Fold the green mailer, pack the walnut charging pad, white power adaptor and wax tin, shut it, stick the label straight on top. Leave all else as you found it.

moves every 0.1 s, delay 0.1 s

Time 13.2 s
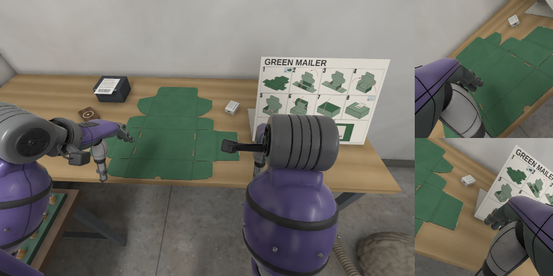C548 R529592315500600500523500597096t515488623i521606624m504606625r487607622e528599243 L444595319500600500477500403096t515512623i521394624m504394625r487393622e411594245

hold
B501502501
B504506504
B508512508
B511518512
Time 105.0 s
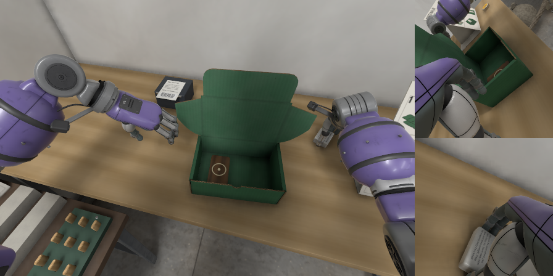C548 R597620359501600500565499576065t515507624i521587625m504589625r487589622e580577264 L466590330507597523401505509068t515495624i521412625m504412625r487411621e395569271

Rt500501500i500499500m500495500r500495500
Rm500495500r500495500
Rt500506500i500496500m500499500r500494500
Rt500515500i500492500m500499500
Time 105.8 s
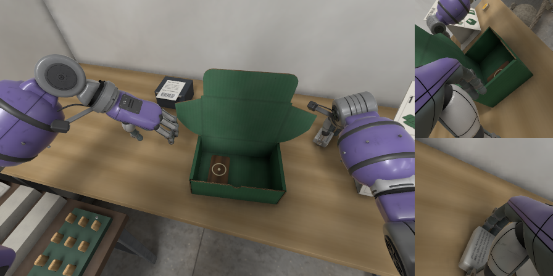C548 R597619359501600500565500576061t515510624i521586625m504586625r487583622e580577264 L466590330507597523401505509068t515495624i521412625m504412625r487411621e395569271

R500480500500499500500
R499473497500493500500
R498470494500486500500
R497471490500483500500
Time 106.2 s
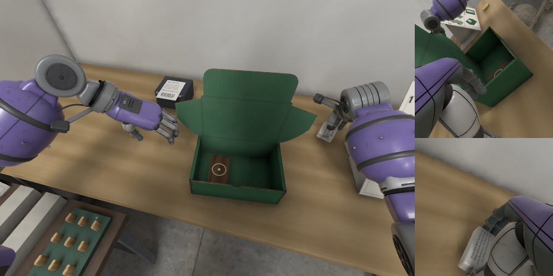C548 R597609358501600500556499583061t516510624i521585625m504586625r487583622e584575263 L466590330507597523401505509068t515495624i521412625m504412625r487411621e395569271

R496473487500483500500e520495487
R494474483500482500500 Le502503499
R493477480500482501500
R493481478499482501500
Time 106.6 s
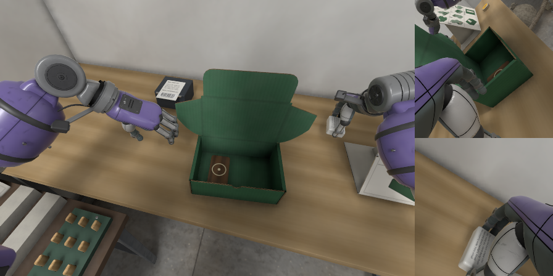C548 R594598351501600501533499595061t516510624i521585625m504586625r487583622e593574256 L466590330507597523401505509068t515495624i521412625m504412625r487411621e396570271

R492483476499482501500t499520497r501497499 L500500500
R491486474500483501500
R491490472500483500500
R490495471499482500500
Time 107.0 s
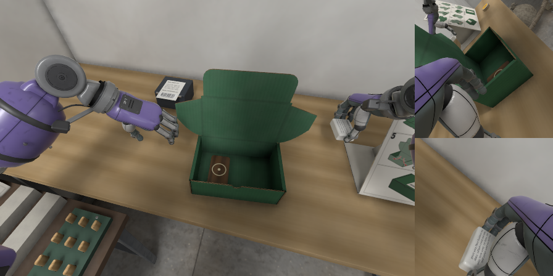C548 R591592339501600501506499600061t514510624i521585625m504586625r487583621e599574247 L466590330507597523401505509068t515495624i521412625m504412625r487411621e396570271

R490498470499482501500
R490499469499482501500
R490499470500483501500
R488499471500483501500
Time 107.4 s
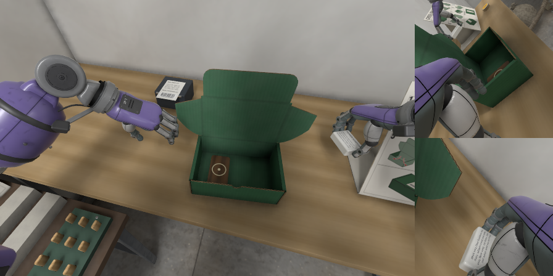C548 R586591326500600501479499598061t514510624i521585625m504586625r487583621e605573236 L466590330507597523401505509068t515495624i521412625m504412625r487411621e396570271

R487500473499482501500
R484500479499482500500
R479500485500483500500
R474500491500483501500t501520498
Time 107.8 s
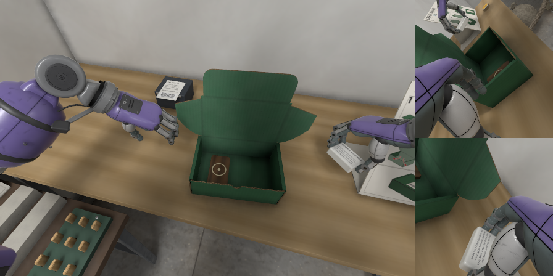C548 R579591317500600501454499589061t514510624i521585625m504586625r487583621e607572230 L466590330507597523401505509068t515495624i521412625m504412625r487411621e396570271

R470501495499482501500
R468501498499482500500
R468501499500482500500
R468501499500482501500
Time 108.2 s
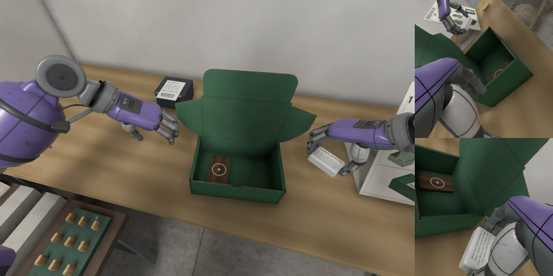C548 R566591315500600501432500573061t514510624i521585625m504586625r487583621e605574235 L466590330507597523401505509068t515495624i521412625m504412625r487411621e396570271

R467501499500482501500
R468500499500483500500
R468500499500483500500
R467501498499482500500
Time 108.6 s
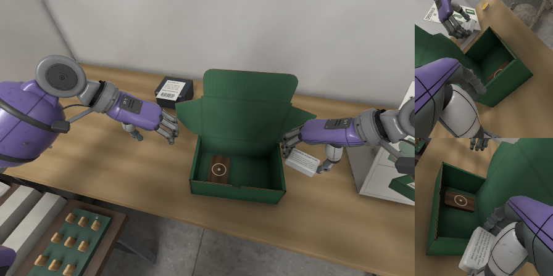C548 R551591314500600500415499553061t514510624i521585625m504586625r487583621e600575243 L466590330507597523401505509068t515495624i521412625m504412625r487411621e396570271

R467501498500482501500
R468502499500482501500
R468502499500482500500
R468501499500483500500
